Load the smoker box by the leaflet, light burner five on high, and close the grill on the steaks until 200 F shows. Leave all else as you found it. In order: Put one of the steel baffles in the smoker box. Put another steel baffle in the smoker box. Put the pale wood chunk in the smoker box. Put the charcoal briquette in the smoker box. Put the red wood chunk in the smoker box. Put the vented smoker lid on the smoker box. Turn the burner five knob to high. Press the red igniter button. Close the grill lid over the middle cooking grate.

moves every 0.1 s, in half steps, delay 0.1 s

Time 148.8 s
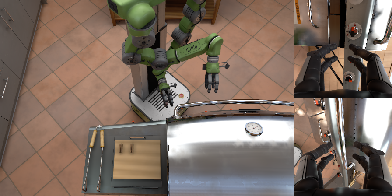C565 R574822415500571429499429429052t518466647i518534647m482534647r482466647e502805453 L518889422524500403501400500028t519522646i518478647m482478646r482521647e538826510

hold
hold
hold
hold
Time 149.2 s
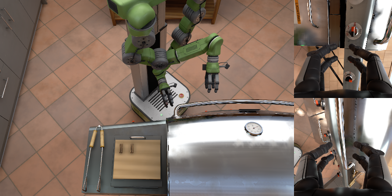C565 R574822415500571429499429429052t518466647i518534647m482534647r482466647e502805453 L518889422524500403501400500028t519522646i518478647m482478646r482521647e538826510

hold
hold
hold
hold
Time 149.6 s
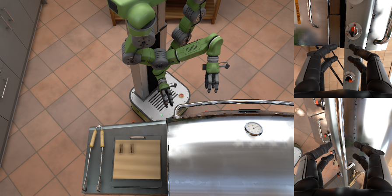C565 R574822415500571429499429429052t518466647i518534647m482534647r482466647e502805453 L518889422524500403501400500028t519522646i518478647m482478646r482521647e538826510

hold
hold
hold
hold
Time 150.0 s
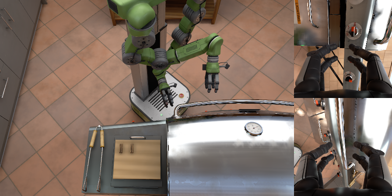C565 R574822415500571429499429429052t518466647i518534647m482534647r482466647e502805453 L518889422524500403501400500028t519522646i518478647m482478646r482521647e538826510

hold
hold
hold
hold
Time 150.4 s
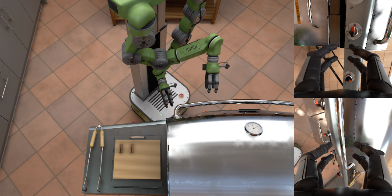C565 R574822415500571429499429429052t518466647i518534647m482534647r482466647e502805453 L518889422524500403501400500028t519522646i518478647m482478646r482521647e538826510

hold
hold
hold
hold
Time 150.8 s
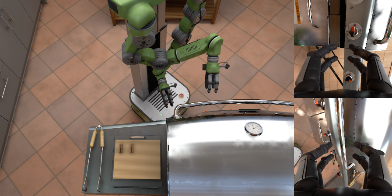C565 R574822415500571429499429429052t518466647i518534647m482534647r482466647e502805453 L518889422524500403501400500028t519522646i518478647m482478646r482521647e538826510

hold
hold
hold
hold
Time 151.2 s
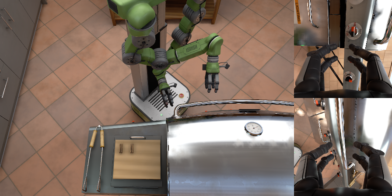C565 R574822415500571429499429429052t518466647i518534647m482534647r482466647e502805453 L518889422524500403501400500028t519522646i518478647m482478646r482521647e538826510

hold
hold
hold
hold
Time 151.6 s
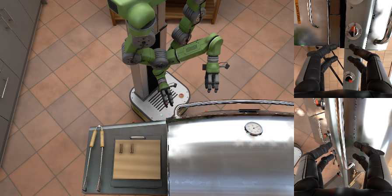C565 R574822415500571429499429429052t518466647i518534647m482534647r482466647e502805453 L518889422524500403501400500028t519522646i518478647m482478646r482521647e538826510

hold
hold
hold
hold
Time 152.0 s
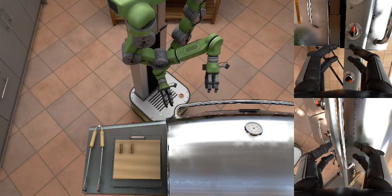C565 R574822415500571429499429429052t518466647i518534647m482534647r482466647e502805453 L518889422524500403501400500028t519522646i518478647m482478646r482521647e538826510

hold
hold
hold
hold
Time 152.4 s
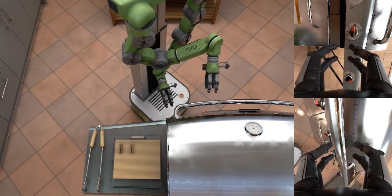C565 R574822415500571429499429429052t518466647i518534647m482534647r482466647e502805453 L518889422524500403501400500028t519522646i518478647m482478646r482521647e538826510

hold
hold
hold
hold
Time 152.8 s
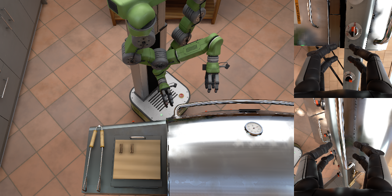C565 R574822415500571429499429429052t518466647i518534647m482534647r482466647e502805453 L518889422524500403501400500028t519522646i518478647m482478646r482521647e538826510

hold
hold
hold
hold
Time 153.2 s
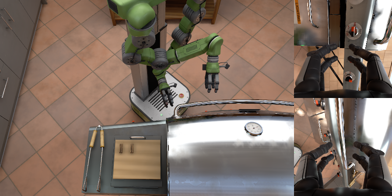C565 R574822415500571429499429429052t518466647i518534647m482534647r482466647e502805453 L518889422524500403501400500028t519522646i518478647m482478646r482521647e538826510

hold
hold
hold
hold
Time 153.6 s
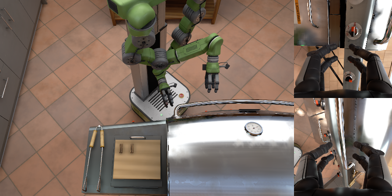C565 R574822415500571429499429429052t518466647i518534647m482534647r482466647e502805453 L518889422524500403501400500028t519522646i518478647m482478646r482521647e538826510

hold
hold
hold
hold
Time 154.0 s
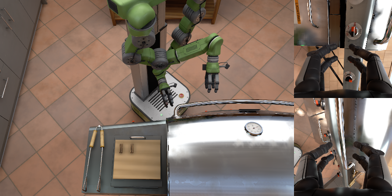C565 R574822415500571429499429429052t518466647i518534647m482534647r482466647e502805453 L518889422524500403501400500028t519522646i518478647m482478646r482521647e538826510

hold
hold
hold
hold
